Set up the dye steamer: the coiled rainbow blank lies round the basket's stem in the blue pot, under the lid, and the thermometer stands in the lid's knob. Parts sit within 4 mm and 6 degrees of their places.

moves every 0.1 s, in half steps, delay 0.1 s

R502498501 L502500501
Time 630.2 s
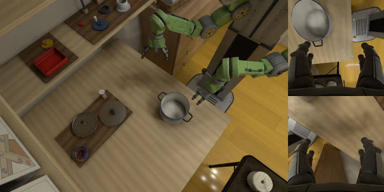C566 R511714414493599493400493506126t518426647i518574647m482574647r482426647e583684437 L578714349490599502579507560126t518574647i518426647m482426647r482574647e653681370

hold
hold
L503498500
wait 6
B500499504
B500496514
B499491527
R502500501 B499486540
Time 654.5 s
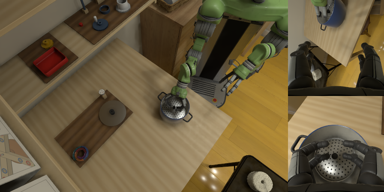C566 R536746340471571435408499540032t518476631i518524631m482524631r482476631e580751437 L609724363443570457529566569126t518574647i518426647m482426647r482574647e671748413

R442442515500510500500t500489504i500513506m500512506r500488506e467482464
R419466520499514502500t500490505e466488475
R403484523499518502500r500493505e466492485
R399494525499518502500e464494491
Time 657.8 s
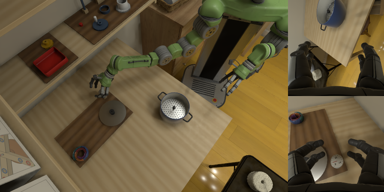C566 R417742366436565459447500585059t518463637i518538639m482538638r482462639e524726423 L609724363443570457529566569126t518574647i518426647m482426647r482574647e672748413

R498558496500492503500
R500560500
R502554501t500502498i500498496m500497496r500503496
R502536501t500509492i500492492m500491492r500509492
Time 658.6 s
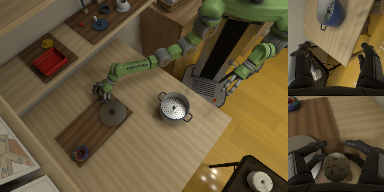C566 R416761365438564455441499581042t518472632i518529632m482529632r482471632e524733424 L609724363443570457529566569126t518574647i518426647m482426647r482574647e672748413

Rt500502499i500488500m500488500r500512500
Rt500503499i500489500m500489500r500511500
Rt500507500i500495500m500495500r500505500
Rt500512500i500496500m500496500r500504500
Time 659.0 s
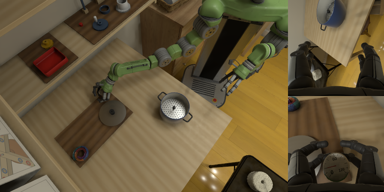C566 R415760365438564455441499581024t518476630i518515631m482515631r482485631e524733424 L609724363443570457529566569126t518574647i518426647m482426647r482574647e672748413

Rt500506501i500499500m500499500r500501500
Rt500501498i500492497m500493497r500507497
Rt500500499i500499500m500499500r500501500
Ri500499500m500499500r500501500
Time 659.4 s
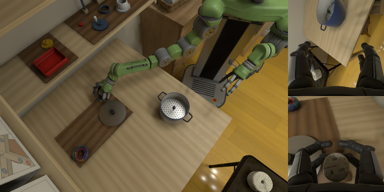C566 R415760365438564455441499581011t518484631i518511630m482511630r482489630e524733424 L609724363443570457529566569126t518574647i518426647m482426647r482574647e672748413

Rt500507498i500494497m500494497r500506497
Rt500510495i500487492m500487492r500513492
R503496500t500510495
Rt500499503i500507503m500505502r500494503
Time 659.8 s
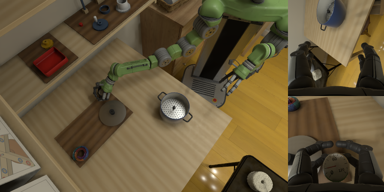C566 R415760365438564455441499581004t518487629i518507629m482508629r482493629e524733424 L609724363443570457529566569126t518574647i518426647m482426647r482574647e672748413

hold
hold
R515496511
R527496520m500501501
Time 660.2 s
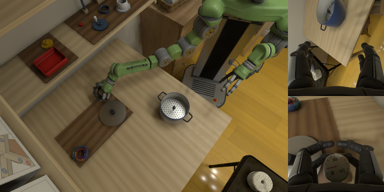C566 R416760365438564455441499581006t518489630i518510630m482510630r482489630e524733424 L609724363443570457529566569126t518574647i518426647m482426647r482574647e672748413

R534500525
R535500526
R535500526m500497499r500503498
R534500525r500504497
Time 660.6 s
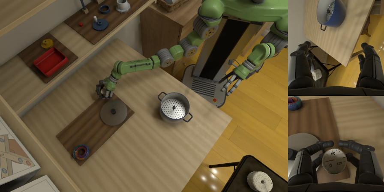C566 R421760369437563455441499581007t518488631i518512630m482513631r482486633e529738427 L609724363443570457529566569126t518574647i518426647m482426647r482574647e672748413

R527502520m500498498r500505496
R519502514t500497500i500503501m500501499r500503496
R508500506501498498500t500492500i500509501m500508499r500497496
R500500503t500486501i500514500m500515499r500489495
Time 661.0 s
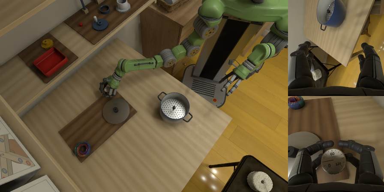C566 R425760372437563455441500581007t518488631i518512630m482512631r482485633e533742429 L609724363443570457529566569126t518574647i518426647m482426647r482574647e672748413

R499500502t500484501i500517500m500519500r500482496
Rt500484504i500518506m500519507r500475504
Rt500486509i500515510m500514510r500474510
R503498500t500490509i500511510m500510510r500488512
